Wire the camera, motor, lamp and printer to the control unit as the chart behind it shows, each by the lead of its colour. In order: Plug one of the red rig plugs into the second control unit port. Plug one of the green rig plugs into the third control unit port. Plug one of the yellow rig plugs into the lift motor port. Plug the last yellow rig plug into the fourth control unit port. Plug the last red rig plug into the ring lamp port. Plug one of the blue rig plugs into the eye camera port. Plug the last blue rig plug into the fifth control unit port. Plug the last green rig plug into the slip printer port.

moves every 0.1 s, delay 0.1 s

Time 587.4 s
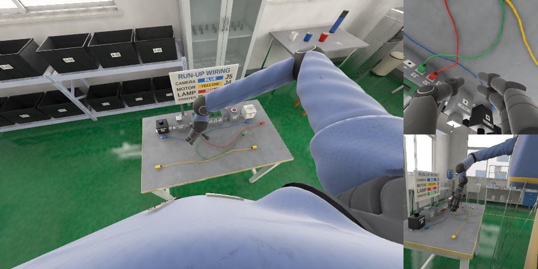C558 R484696369482593531442516420026t500475677i515523678m485524678e596573375

R452502460503475496500e451509509
R451502461500475495500e447504508
R452501463496475492500e440498507
R453501464493476488500e434494507
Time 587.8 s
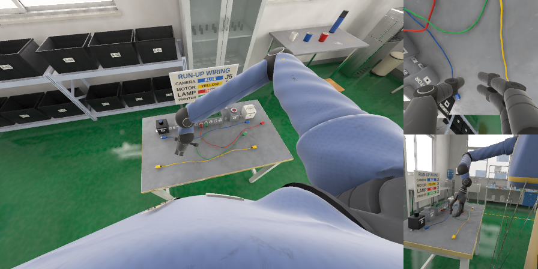C558 R462698352477594526478521405026t500475677i515523678m485524678e573576380

R454501466491477487500e430493502
R456501467490478486500
R460503470491481487500
R463506473493485489500
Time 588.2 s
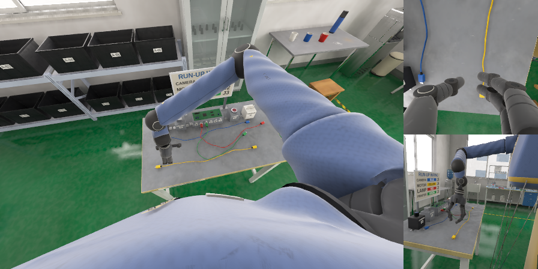C558 R446699338489599510512511401026t500475677i515523678m485524678e541574380

R470512479495490493500
R478517486497495496500
R486517492499498498500
R491514495
